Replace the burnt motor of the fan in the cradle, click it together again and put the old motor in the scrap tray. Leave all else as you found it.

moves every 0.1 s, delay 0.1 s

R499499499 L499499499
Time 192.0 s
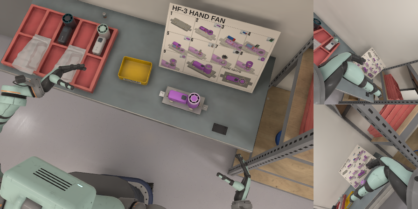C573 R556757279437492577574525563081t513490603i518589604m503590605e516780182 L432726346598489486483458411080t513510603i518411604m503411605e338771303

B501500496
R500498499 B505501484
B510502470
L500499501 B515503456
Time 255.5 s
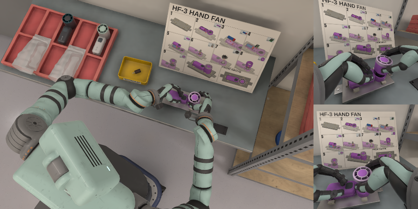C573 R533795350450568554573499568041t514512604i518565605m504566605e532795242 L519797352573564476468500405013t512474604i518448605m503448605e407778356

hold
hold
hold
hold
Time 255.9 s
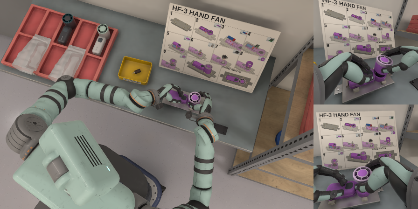C573 R534795349450568554573499568041t514512604i518565605m504566605e532795242 L519797352573564476468500405013t512474604i518448605m503448605e407778356

hold
hold
hold
hold
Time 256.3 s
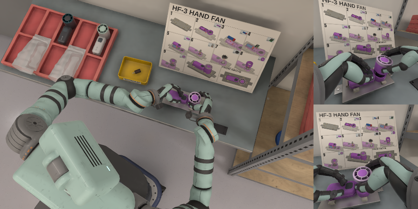C573 R534795349450568554573499568041t514512604i518565605m504566605e532795242 L519797352573564476468500405013t512474604i518448605m503448605e407778356

R499499500t501534489
R500501500
R500502499
R499503499499500500500
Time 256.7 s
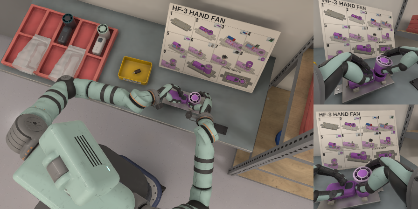C573 R534796350450568554573499568041t512512604i518565605m504566605e531796241 L519797352573564476468500405013t512474604i518448605m503448605e407778356

R499505499
R498504500
R496503500
R497504500
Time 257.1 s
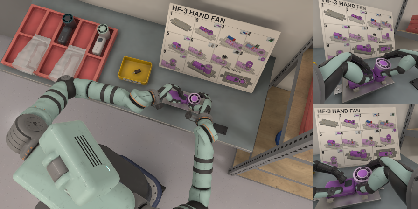C573 R533798350450568553573500568041t512512604i518565605m504567605e531796241 L519797352573564476468500405013t512474604i518448605m503448605e407778356

R499504500
R499504499 L499501499
R499506499 L499503499
R499507499500500500500 L499503500
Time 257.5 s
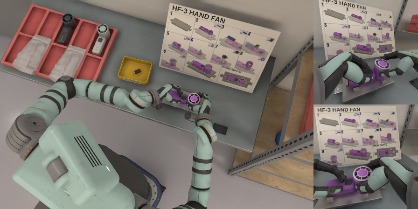C573 R533800350450568554573500568041t514512604i519566605m504567605e530796241 L518798351573564476468500405013t512474604i518448605m503448605e407778356

R499508499 L499503500
R499508500 L500503500
R499507500 L500504500
R499503499
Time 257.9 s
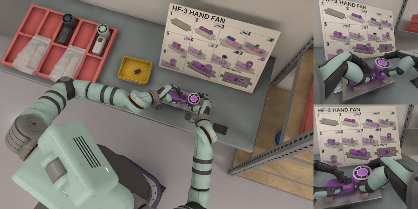C573 R533800350450567554573499568041t515513604i519566605m505567605e530796240 L518798352573564476468500405013t512474604i518448605m504448605e407779355

R499499499 Lm499499500
R499495500
R499493499 Lm499498501
R499493499t503533490 Lm499497502
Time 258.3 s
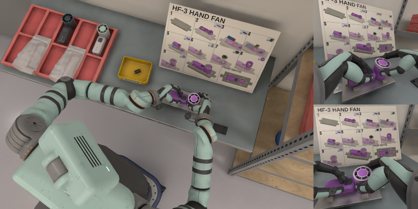C573 R533799350450568553573500568041t513513604i519566605m504567605e530796241 L519799352573564476468500405012t512474604i518448605m504449603e407779355

hold
Lm498496503
hold
Rt503526494i499483497m500490498 Lm498496503
R500497499t501509499i500494499m500496499 L499504499m498495503
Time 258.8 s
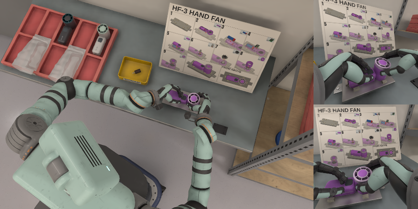C573 R533799350450568554573500568041t512513604i518566605m504567605e530796241 L519798352573564476468500405012t512474604i518448605m504449604e407779355

R500498499t500499500i500501500m500501500
Ri500501500 Lm499494503
R500498499t501499500i500502500m500502500 Lm499494503
R500499499t501498500i500502500m500502500
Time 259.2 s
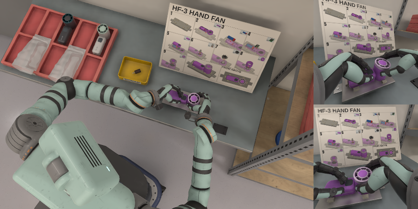C573 R533798350450568554573500568046t512510604i518569605m503569605e530796241 L519798352573564476468501405013t512474604i518448605m503448604e407779355

R500500499t501494500i500505500m500505500 L499502500m499494503
Rt500489500i500511500m500510500 L499495500
Rt500487500i500514500m500514500 L498486500t500503500i500497500m499491503e501492507
R499499500t500485499i499513499m500515500 L493479501t500509500i500491500m499489500
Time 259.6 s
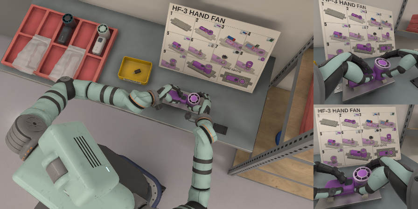C573 R533799350450568554573500568061t513503605i518577606m503577605e530796241 L518797352573564476468500405015t512474604i518448605m503444607e407778357

R500497498t500488499i500509499 L485476503t500514500i500486500m501490498
R504488493i500505499 L475474505t500517500i500483500m501488498
R511478488t500498499 L469472506t500518500i500483500m501486499
R522473484 L468471507t500519500i500482500m500484500e472481514
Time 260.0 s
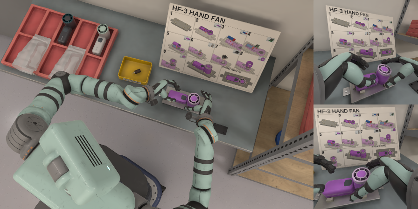C573 R535796348450568554573500568081t513490603i518589604m503589605e533795240 L510787354573564476469500405045t512489605i518431606m503431606e399773361

R533473482 L469473507t500518499i500486500m500483500
R539474482 L475478505t500513498i500488498m500487499
R540476481e524482489 L482484503m500493499
R540477482e521482490 L491491502
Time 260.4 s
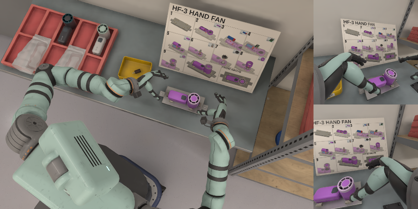C573 R550784340450568554573500568081t513490603i518589604m503589605e545787234 L498776357573564476469500405080t512509604i518413605m503412605e389766365

R538478483e519482492
R531482487
R521487491 L499499499
R510492494
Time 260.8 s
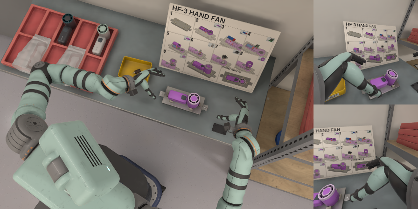C573 R565776334450568554573500568081t513490603i518589604m503589605e551780231 L497775357573564476468500405080t512510603i518414605m503411605e388765365

hold
hold
R499499500
hold
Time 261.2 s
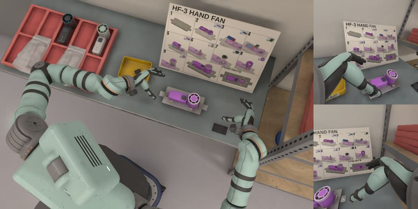C573 R567775333450568554573500568081t513490603i518589604m503589605e552780230 L497775357573564476468500405080t512510603i518414605m503411605e388765365

hold
hold
hold
hold
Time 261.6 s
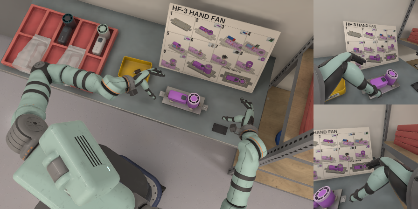C573 R567775333450568554573500568081t513490603i518589604m503589605e552780230 L497775357573564476468500405080t512510603i518414605m503411605e388765365

hold
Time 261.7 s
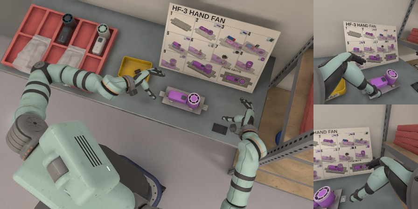C573 R567775333450568554573500568081t513490603i518589604m503589605e552780230 L497775357573564476468500405080t512510603i518414605m503411605e388765365

hold
hold
hold
hold
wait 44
done
